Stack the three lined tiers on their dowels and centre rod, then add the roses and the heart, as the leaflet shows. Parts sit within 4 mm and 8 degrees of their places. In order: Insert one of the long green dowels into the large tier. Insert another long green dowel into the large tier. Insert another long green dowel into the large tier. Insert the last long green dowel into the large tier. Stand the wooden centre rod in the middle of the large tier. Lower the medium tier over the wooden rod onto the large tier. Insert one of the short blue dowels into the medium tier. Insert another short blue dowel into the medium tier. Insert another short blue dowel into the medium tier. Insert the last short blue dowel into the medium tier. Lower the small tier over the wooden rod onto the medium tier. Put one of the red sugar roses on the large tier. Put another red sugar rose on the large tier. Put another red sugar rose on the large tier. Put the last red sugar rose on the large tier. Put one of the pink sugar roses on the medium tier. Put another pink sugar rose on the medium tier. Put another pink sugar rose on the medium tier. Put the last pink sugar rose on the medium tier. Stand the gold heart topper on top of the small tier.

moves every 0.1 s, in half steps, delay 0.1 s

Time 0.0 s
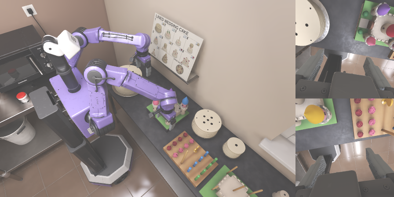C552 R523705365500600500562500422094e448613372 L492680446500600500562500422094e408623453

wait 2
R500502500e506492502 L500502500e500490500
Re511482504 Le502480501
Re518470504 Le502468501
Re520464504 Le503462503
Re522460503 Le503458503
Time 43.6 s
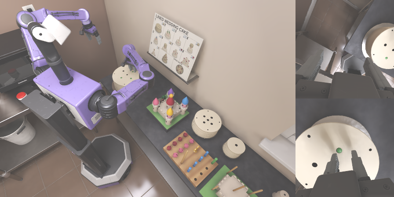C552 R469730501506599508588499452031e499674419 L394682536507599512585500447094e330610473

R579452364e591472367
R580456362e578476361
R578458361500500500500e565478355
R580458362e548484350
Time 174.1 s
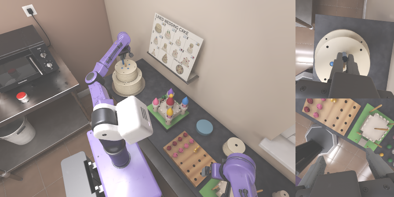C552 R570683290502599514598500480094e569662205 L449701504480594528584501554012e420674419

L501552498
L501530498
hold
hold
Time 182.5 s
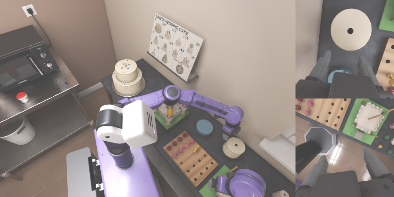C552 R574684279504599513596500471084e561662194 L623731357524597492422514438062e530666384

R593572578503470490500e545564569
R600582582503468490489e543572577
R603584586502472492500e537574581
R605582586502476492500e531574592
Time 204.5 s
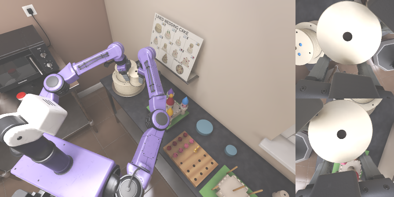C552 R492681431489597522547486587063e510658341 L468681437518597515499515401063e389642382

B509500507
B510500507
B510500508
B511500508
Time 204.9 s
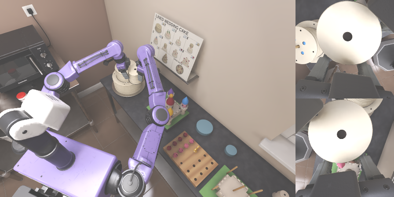C552 R491681436488597522545486588063e510658346 L466681442518597515501515401063e389642385

B511500508
B511500507
B511500508
B511500508
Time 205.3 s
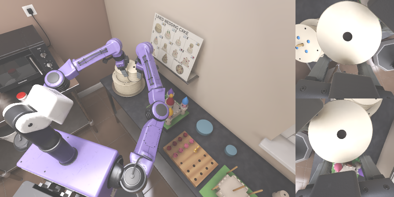C552 R489681442488597522543486589063e510658352 L464681447517597515503515401063e388642389

B512500509
B512500509
L519494487 B512500509
B512500508
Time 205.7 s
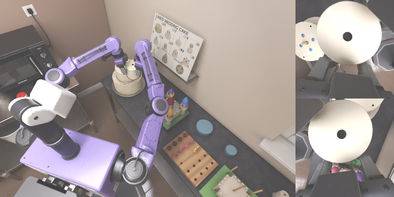C552 R486681448487597521541485590063e510658359 L461681453517597516505515401063e387642392

B512500508
B512500509
B511500509
B511500509
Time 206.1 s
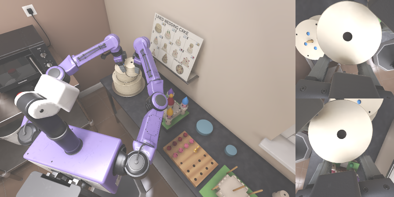C552 R484681454487597521539486591063e510658365 L459681458517597516508515401063e386642396

B511500508
B512500508
B511500508
B511500508
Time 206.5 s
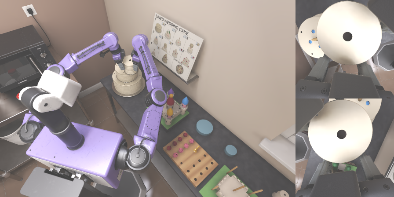C552 R482681460486597521537485592063e509658371 L456681463516597517510515402063e385642399

B510500507
B510500507
B510500507
B510500507
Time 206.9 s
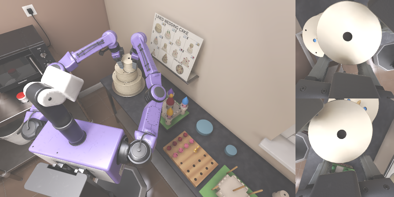C552 R479681465486597520535486593063e509658377 L454681468516597517512515402063e384642403

B509500506
B508500506
B508500506
B507500506
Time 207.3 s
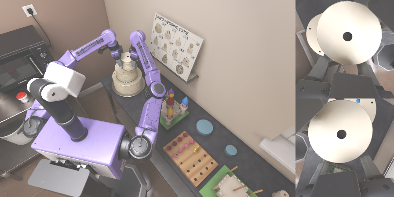C552 R477681469486597520533486593063e508658382 L452681472516597517514515402063e383642405

B507500505
B506500504
B506500504
B505500504
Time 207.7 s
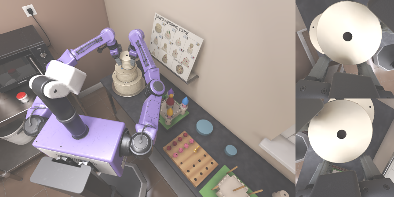C552 R475681473485597520532486594063e508658386 L450681475515597517515515402063e382642408

B504500503
B503500502
B503500502
hold
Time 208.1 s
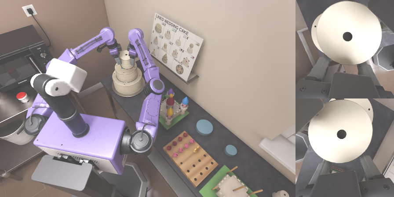C552 R474681474485597520531486594063e507658389 L449681477515597518516515402063e382642409

B502500501
hold
B504500502
B513500509
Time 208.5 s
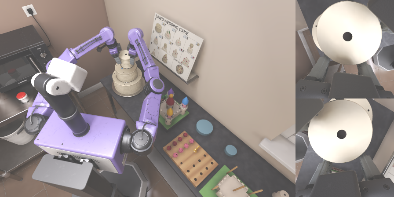C552 R474681475485597520531486594063e507658390 L449681477515597518516515402063e381642409

B528501520
B538501529
L515504505 B539501529
R471502505 L516502501 B529501520
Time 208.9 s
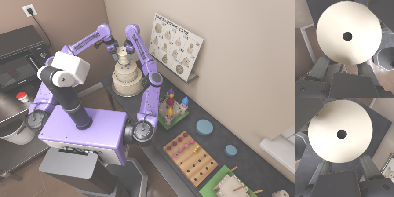C552 R467681488484597519525485596063e505658402 L441681489514597519522516404063e378642416

R476492490 L521492486
hold
hold
hold
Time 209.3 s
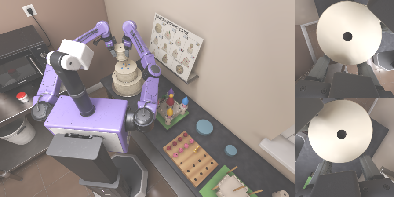C552 R463683499484597517523487596063e504658413 L437683499513598518525514404063e374642421

hold
hold
hold
hold
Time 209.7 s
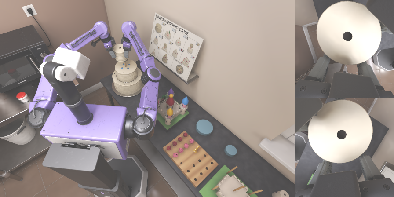C552 R463679492484597520523484596063e504658412 L437679491514597520524516404063e375642421

hold
hold
hold
hold
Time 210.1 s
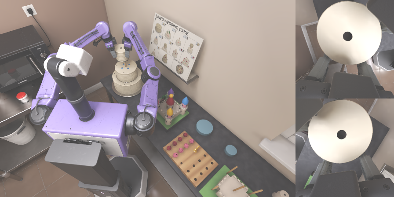C552 R463681495483597518523486596063e503658412 L438681495514597519524515404063e376643422

hold
R477498501
hold
hold
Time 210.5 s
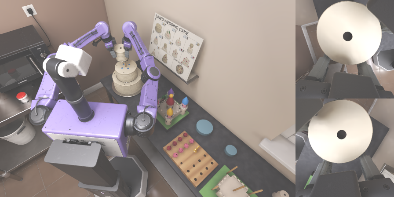C552 R463682495483597518523486596063e503658412 L438681495514597519524515404063e376642421

hold
hold
hold
R478502497 L523504493
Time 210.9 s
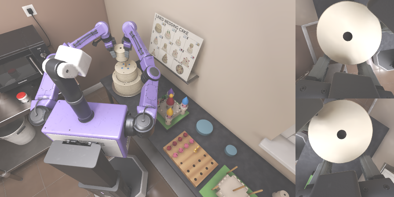C552 R463681494484597519523485596063e503658412 L438681494514597519524515404063e376642421

R481508494499492508500 L526510491
R483520493 L531520489498508493500
R488528492498492508500 L535528490
R489534494 L537536491496508494500
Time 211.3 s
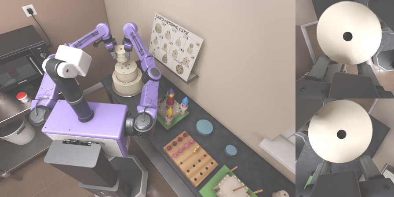C552 R464684495483597518523486596063e504659412 L439684494514597518524515404063e376643422

R491536495498492508500 L537538491
R489530494 L534532492
R485520493 L531522489
R481508494 L526510490
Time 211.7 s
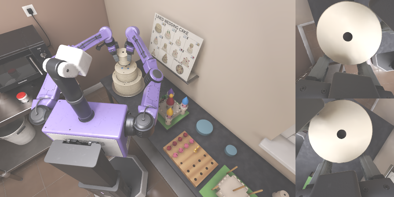C552 R466690495483597517523488597063e507663412 L441690495514598516524513404063e378646422

R477502493500492506500
R475504494 L522504490
R475512494e495516503 L520512490
R475522494e499520502 L522522490
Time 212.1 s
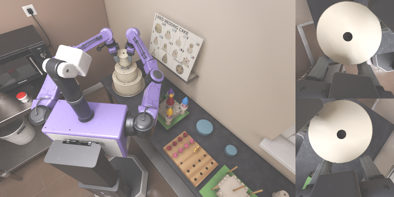C552 R467692495483597516523488597063e508664412 L442692495513598517524513404063e379647423

R477526495e502528501 L522528490
R477528495 L522530490
R475526494 L520526490
R475516494 L520516490
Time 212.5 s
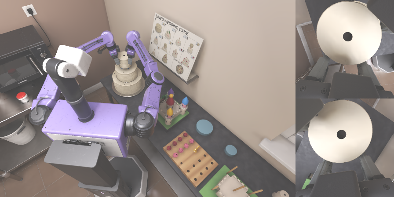C552 R467698495483597516523488597063e509668412 L442698495513598517524513404063e378648423

L520506490
hold
hold
hold
R475498492499492508500 L522500490498508493500
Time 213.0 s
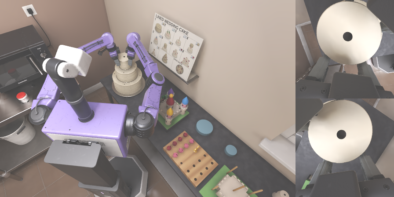C552 R467700495483597516523488597063e509669412 L442700494514598517524513404063e377649424

R473502491498492508500 L525504489496508492500
R473506491 L525508489
R473506493 L525506489
R473504493 L523504488
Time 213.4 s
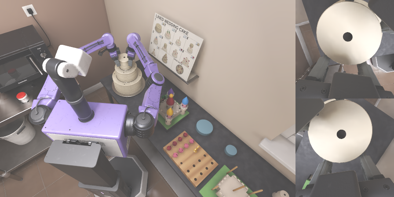C552 R467701494483597515523489597063e509669412 L442701494514598515524511404063e377650424

R475502494 L523502488
R477500495500492506500 L520502490500506494500
R480500496501494504500 L517502493e501512504
R487502500499496502500 L509502497499504496500
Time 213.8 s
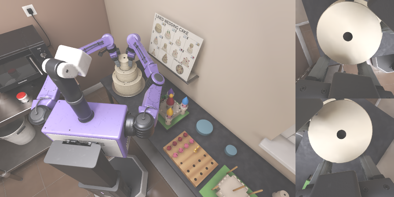C552 R467702494483597515523489597063e510670412 L442702494514598515524512404063e377650424

R497502503499498502504 L502502501501502498503
R503502505500498500500 L495502503500500500500
R509502505 L489502503
R515502500500500500500 L485500501
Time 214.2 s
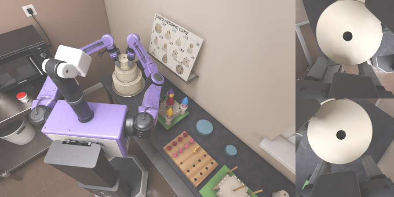C552 R467702494484598515523489597067e509669412 L441702494513598516525512404066e377651424

R516500497 L484500497
L489498496
R507498498
hold
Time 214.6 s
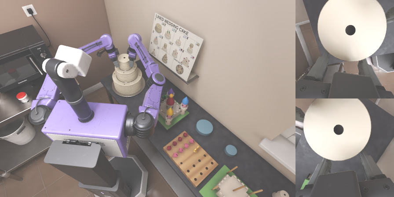C552 R469703494484598515523489597067e511670412 L439702494514598515524512404066e374651424

hold
hold
R504492487 L492490485500490500500
R512484470498500499500 L484480465498476499487
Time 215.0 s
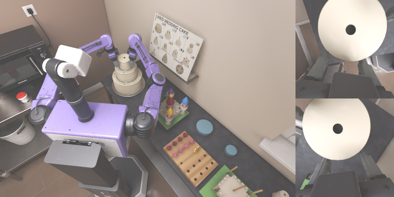C552 R470703494483598515523489597067e511670412 L439702494514598515524512404066e374651424

R518468437494500498500e558506483 L467460433496454499500
R519454409490500497500e571496476 L455446406495436496480
R508440385489498496500e577486470 L446434388495424496500
R493434372489498496500e571468468 L445434384496422494500
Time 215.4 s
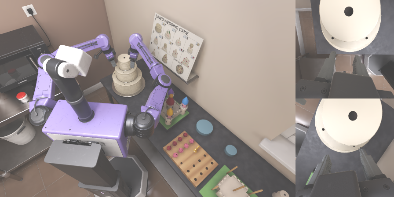C552 R472697484484598512523492597067e519670409 L434696483511598517550510414041e364643421

R483434371488498498500e563458468 L453446403495434496500
R480440380488500498500e549452472 L466462430495452496500
R483452408490500499500e532460479 L481480462496474499500
R489466438
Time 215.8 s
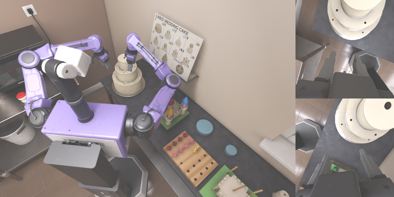C552 R470686463486599507523497597067e531664404 L426687467507598519578506437041e352631413

R494482467494498498500 L499498497497496501500
hold
hold
hold
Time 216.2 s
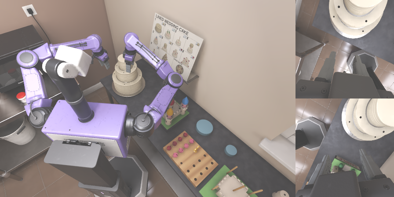C552 R469683457487599504522499598067e533660402 L426686466506598518580506440041e351629411

hold
B500500496
B499500489
B499500480
L503500499 B498500472
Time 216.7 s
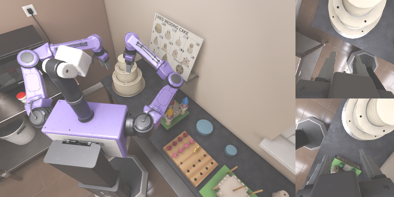C552 R470683456487599504523499597067e534660401 L427686466507598518579506439041e352629412

R505500497 B498500465
L503500499 B497500457
B496500450
R501500498500502500500 L503500499500502500500 B495500443
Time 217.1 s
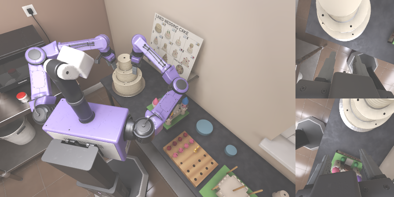C552 R482683451487599505532499595067e540660389 L440686465508598517573506432041e360629418

B495500438
B495500433
B495500427
R502498501 B495501421
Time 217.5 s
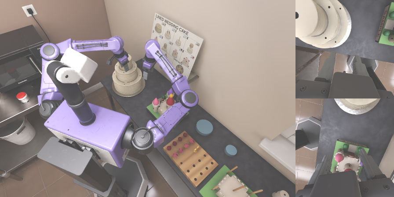C552 R502683438488599507549499587067e549660367 L463686459511598515559506420041e376629427

B495501417
B494501415
L501498498 B494501413
R499500497 L501498498 B494501412
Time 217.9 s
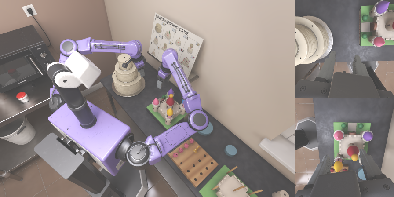C552 R525683417490599510567500574067e554660337 L492687446514598512539506408041e400629435

B494501411
B493501411
B494501411
B494501413
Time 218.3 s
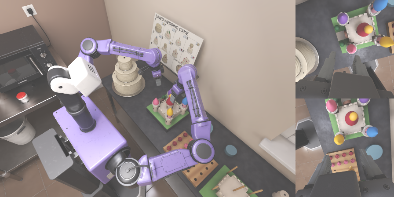C552 R543683388493599512584499555067e551660303 L518687425517598508515506401041e427629436

B494501416
B494501419
B495501423
R497498501 B496501427
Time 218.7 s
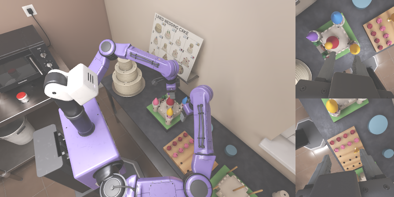C552 R553683357496599513594499533067e541660273 L538686398518598504491506401041e451629432

B496501432
L499500502 B496501438
R499500502 B496501444
B497501451
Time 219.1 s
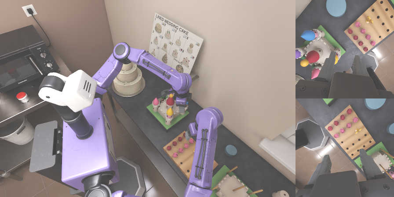C552 R555683331499599514599499514067e527660251 L549686374519598501472506404041e471629424

B498501458
L499500504 B498501466
R501500504 B498501474
B499501482
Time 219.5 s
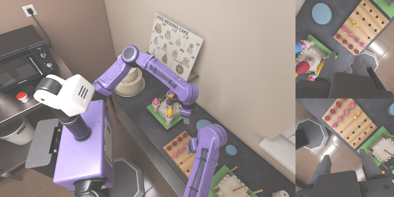C552 R554683314500599514600499502067e517660238 L553686358519598498460506408041e482629417

L497498503 B500501491
L499500504
L501500503500498500500
hold
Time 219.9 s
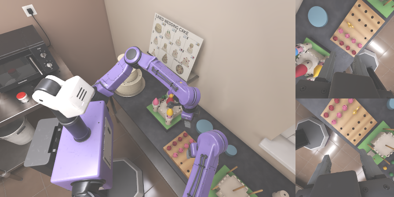C552 R554683310501599514600499499067e514660236 L553686355519598498457506410041e484629415

R500500500
L498500499
hold
hold
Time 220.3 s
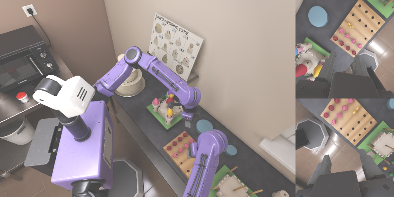C552 R554683310501599514600499499067e514660236 L554686354519598498458506409041e484629415

hold
hold
L500502500500498500500 B500500500
L497514501499490502500
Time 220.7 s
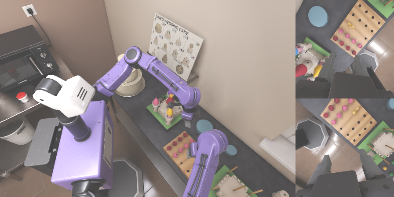C552 R554683310501599514600499499067e514660236 L554686355519598498458506409041e484629415

L496534505499478504500
L494574511496462505500
L494614519494450504500e513524506
L493644527494448504500e519540512
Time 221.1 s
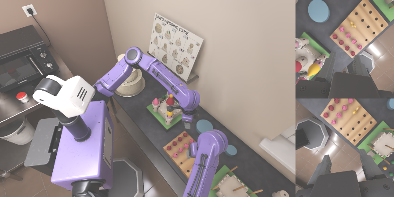C552 R554683310501599514600499499067e514660236 L553694356517599499472504404041e485629415

L493658534494452504500e523550514
L494664532495464503500e527556509
L495668523497474503500e531562502
L496664513497484501500e536568493
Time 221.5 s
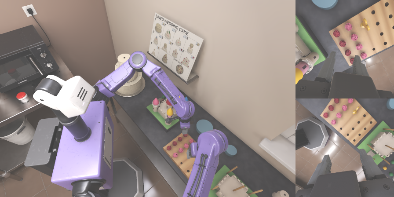C552 R554683310501599514600499499067e514660236 L552721361514599501498501400041e488637417

L498654506e536568486
L499624502e528556486
L500590500e521546488
L500550500501500498500
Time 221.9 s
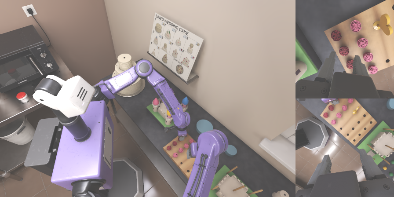C552 R554683310501599514600499499067e514660236 L552746362513599501504500400041e494648415

hold
hold
hold
L500514500
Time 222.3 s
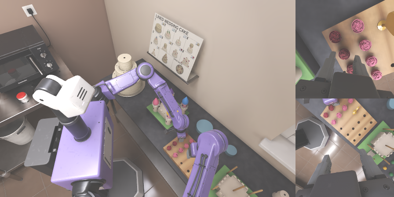C552 R554683310501599514600499499067e514660236 L552751362514599501504500400041e496652414

L500530500
L499544502
L499544502
L500530500
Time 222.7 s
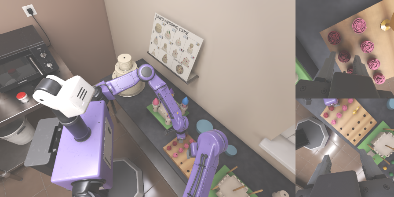C552 R554683310501599514600499499067e514660236 L552756362514599501504500400041e497653413

L500514500498500499500
hold
L500500500500500500495
L500500500
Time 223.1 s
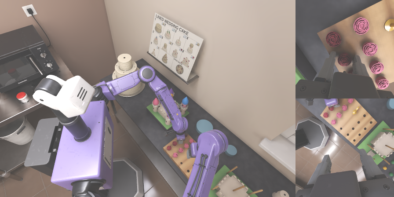C552 R554683310501599514600499499067e514660236 L552758362514599500504500400041e497655412

hold
hold
L500500500500500500490
hold
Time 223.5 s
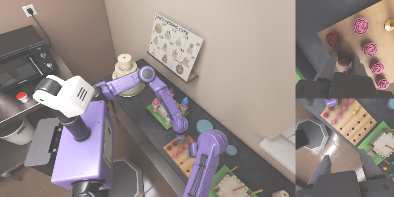C552 R554683310501599514600499499067e514660236 L552759362514599501504500400029e497655412

hold
hold
L500480500500500500497e495494509
L499454502e489480515
L498410506e477456526
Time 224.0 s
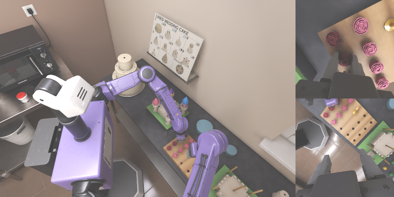C552 R554683310501599514600499499067e514660236 L552757362514599501504500400029e497655412

L495376515500502500500e463436536
L494352532500506500500e449428547
L490344551499510502500e437432558
L485350573499512502500e425442568
